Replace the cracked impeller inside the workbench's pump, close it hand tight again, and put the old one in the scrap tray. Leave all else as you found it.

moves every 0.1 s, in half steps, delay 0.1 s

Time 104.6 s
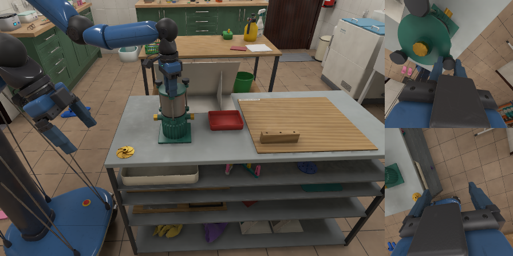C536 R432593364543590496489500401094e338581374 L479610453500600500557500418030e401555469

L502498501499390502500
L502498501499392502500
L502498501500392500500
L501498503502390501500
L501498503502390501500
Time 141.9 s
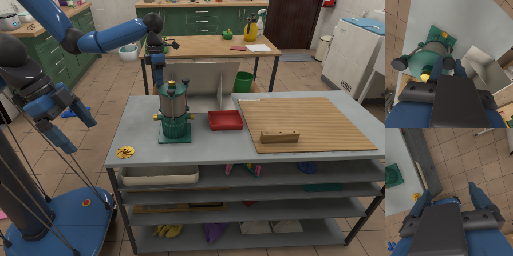C536 R432593364543590496489500401094e338581374 L464610477500600500455500589031e386568480

L500498500500390500500
L500498500500390500500
L500498500500392500500
L500498500502392501500
L500498500502390501500
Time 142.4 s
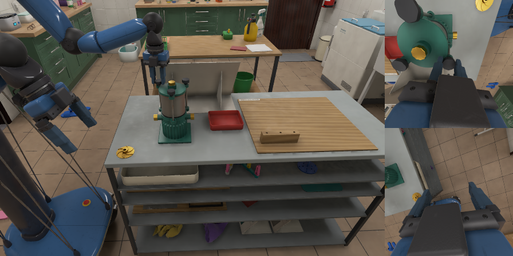C536 R432593364543590496489500401094e338581374 L464610477500600500400500506031e386568480

L500498500502390501500
L500498500500390500500
L500498500500390500500
L500498500500392500500
L502498501500392500500
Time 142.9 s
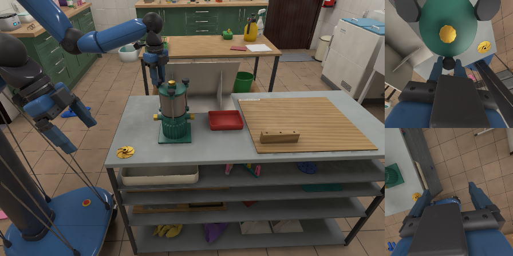C536 R432593364543590496489500401094e338581374 L464610477500600500445500417031e385568480

L502498501500390500500
L502498501500390500500
L502498501500390500500
L502498501499390502500
L502498501499392502500
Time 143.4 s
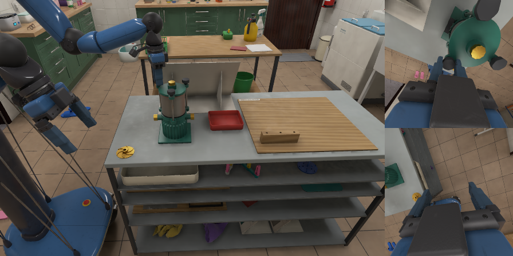C536 R432593364543590496489500401094e338581374 L464610477500600500545500410031e385568480

L502498501500392500500
L502498501500390500500
L501498503502390501500
L501498503502392501500
L501498503502390501500
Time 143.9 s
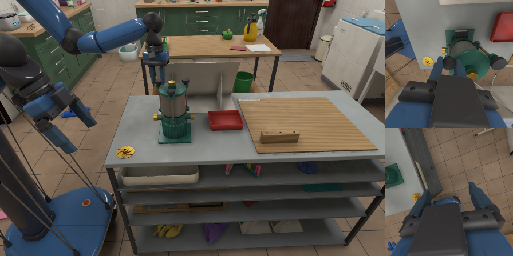C536 R432593364543590496489500401094e338581374 L464610477501600499600499493031e385568480

L501498503502390501500
L501498503502390501500
L501498503500394500500
L499498502500404500500
L499498502500420500500
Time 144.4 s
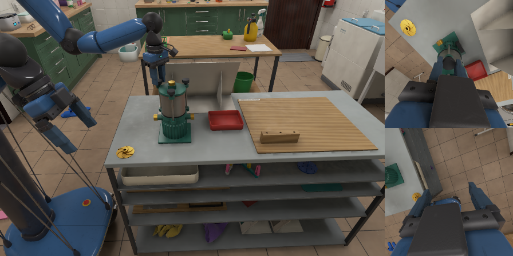C536 R432593364543590496489500401094e338581374 L464610477501600500558499582031e385568480

L499498502500452500500
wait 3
L499498502500500500514
L499498502500500500513
hold
hold
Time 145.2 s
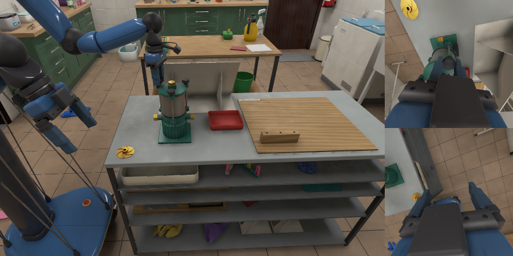C536 R432593364543590496489500401094e338581374 L464610477501600500531500595031e385568480

hold
hold
L500500500500524500500
L500500500500570500500
L500500500500600500500
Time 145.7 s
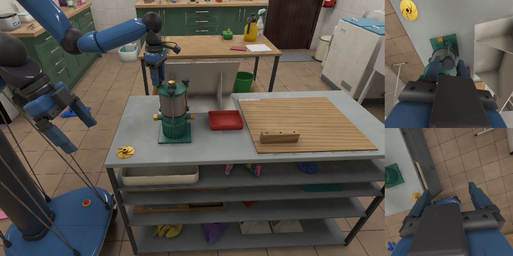C536 R432593364543590496489500401094e338581374 L464610477501600500538500592044e385568480

L498500499500608500500
L498500499500608500500
L500500500500608500500
L500500500500608500500
L500498500500610500500
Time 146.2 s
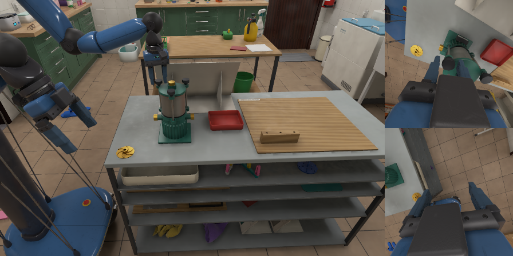C536 R432593364543590496489500401094e338581374 L464610477501600500598499518044e385568480

L500498500500610500500
L500500500500608500500
L498500499500608500500
L498498499500610500500
L500500500500610500500
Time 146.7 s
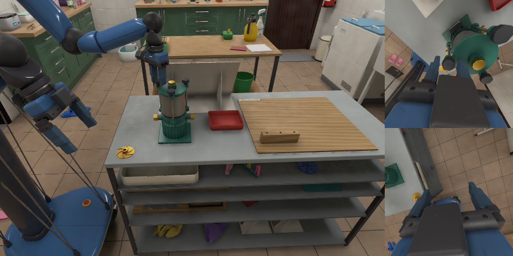C536 R432593364543590496489500401094e338581374 L464610477500600500565499424044e386568480

L500500500500610500500
L500500500500608500500
L500498500500608500500
L500498500500610500500
L500500500500610500500
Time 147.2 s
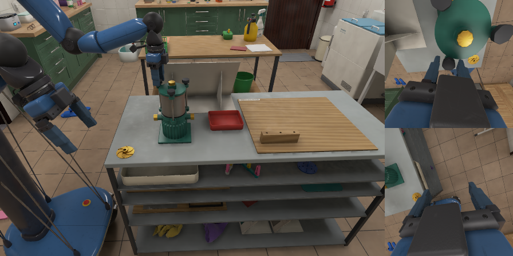C536 R432593364543590496489500401094e338581374 L464610477500600500466500406044e386567480

L499500502500608500500
L499498502500608500500
L500498500500608500500
L498500499500610500500
L498500499500610500500
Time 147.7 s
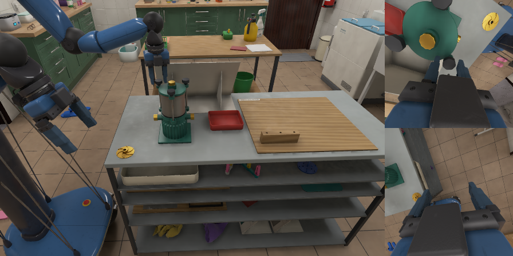C536 R432593364543590496489500401094e338581374 L464610477499600500402499482044e386567480

L500500500498610499500
L500500500498608499500
L500500500500608500500
L500498500500602500500
L500498500500590500500
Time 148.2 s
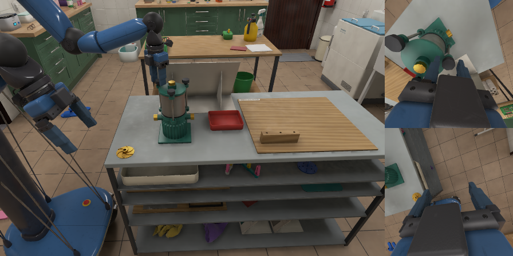C536 R432593364543590496489500401094e338581374 L464610477500600500435500576044e386567480

L500500500501564498500
L500500500500528500500
L500500500500506500500
hold
L498500499500500500460
